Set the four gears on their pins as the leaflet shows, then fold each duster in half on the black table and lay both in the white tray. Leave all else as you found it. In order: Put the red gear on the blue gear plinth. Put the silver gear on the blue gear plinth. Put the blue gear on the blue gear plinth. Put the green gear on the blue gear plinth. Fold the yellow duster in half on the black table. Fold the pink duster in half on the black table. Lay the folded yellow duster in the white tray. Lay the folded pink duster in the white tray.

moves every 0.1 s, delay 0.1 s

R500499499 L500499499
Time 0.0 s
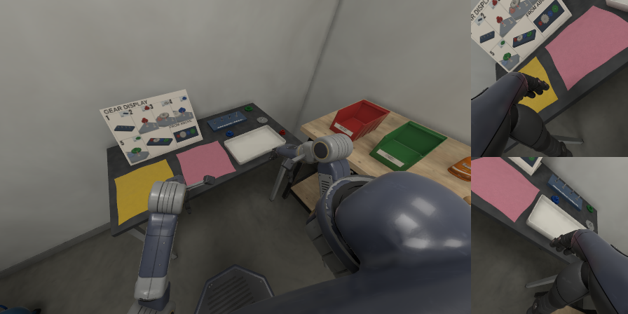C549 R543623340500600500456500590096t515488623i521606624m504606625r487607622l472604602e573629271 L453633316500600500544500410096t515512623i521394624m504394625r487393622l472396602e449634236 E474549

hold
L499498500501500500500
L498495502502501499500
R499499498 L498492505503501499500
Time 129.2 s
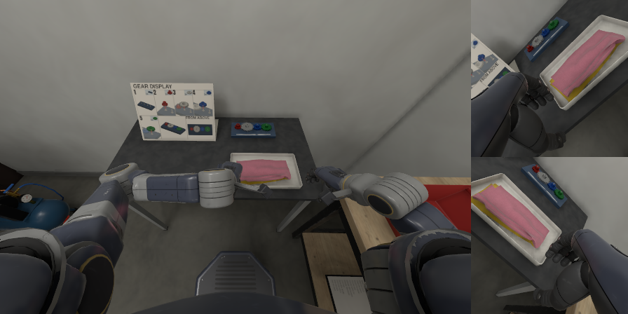C553 R566624306500600500485500599052t515513624i521580625m504580625r488581622l473583609e616593220 L498624310500600500482500402052t515487624i521420625m504420625r488420622l472417609e422600300 E500553

done
